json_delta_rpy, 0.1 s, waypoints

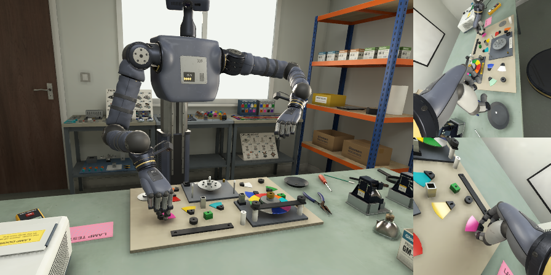R 492 -271 39, 0 -1 -100, 96 27 0, 9, tips 15 30 124, 15 65 126, 7 43 68, -10 41 60, -22 41 55. L 401 270 188, 0 0 -100, -34 94 0, 17, tips 17 -25 106, 17 -69 108, 6 -44 74, -10 -40 66, -22 -39 60. Base. Camera 1148 -489 444, -85 47 -24, 47 88 3

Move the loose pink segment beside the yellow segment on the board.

{"right": {"position": {"x": 0.5, "y": -0.4, "z": -4.1}, "rotation": {"roll": 1.6, "pitch": 0.2, "yaw": 0.0}, "grip": 0.00, "thumb": {"thumb_x": 0.5, "thumb_y": 5.4, "thumb_z": -1.2}, "index": {"index_x": 0.8, "index_y": -6.1, "index_z": -1.3}, "middle": {"middle_x": 0.0, "middle_y": 0.1, "middle_z": 0.2}, "little": {"little_x": 0.3, "little_y": 0.0, "little_z": 0.1}}, "left": {"position": {"x": 0.3, "y": 0.0, "z": 0.3}, "rotation": {"roll": 0.1, "pitch": 0.0, "yaw": -0.5}, "thumb": {"thumb_x": -0.2, "thumb_y": 0.3, "thumb_z": 0.6}, "index": {"index_x": -0.4, "index_y": 0.5, "index_z": -0.5}, "middle": {"middle_x": -0.1, "middle_y": -0.4, "middle_z": 0.0}, "ring": {"ring_x": 0.0, "ring_y": 0.8, "ring_z": 0.1}, "little": {"little_x": 0.4, "little_y": -0.1, "little_z": 0.2}}}
